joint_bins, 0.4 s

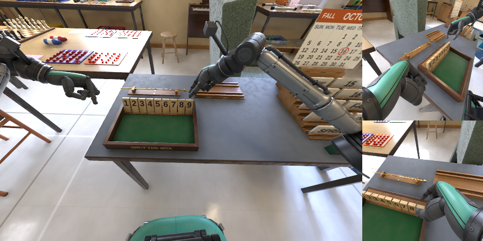R joints 78 47 -51 106 69 -74 75, 588 -85 102, -16 60 -79, 94 -14 -30, 15, tips 15 25 124, 15 69 126, 7 43 73, -10 40 65, -22 39 58. L joints 68 42 -21 66 97 -102 -10, 573 272 84, -53 -48 -70, -75 65 13, 0, tips 21 -44 81, 18 -48 125, 6 -43 74, -10 -40 66, -22 -39 60. Torso joints 115. Base. Head -5 33. Camera 220 -8 387, 63 -7 -77, -8 -100 3

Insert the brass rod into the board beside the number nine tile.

128 128 128 128 128 128 128 183 128 100 127 128 156 126 128 128 128 128 128 129 128 128 129 128 128 128 128 128 128 128 0 128 128 128 128 128 128 128 128 128 128 128 128 128 128 128 128 128 128 128 128 128
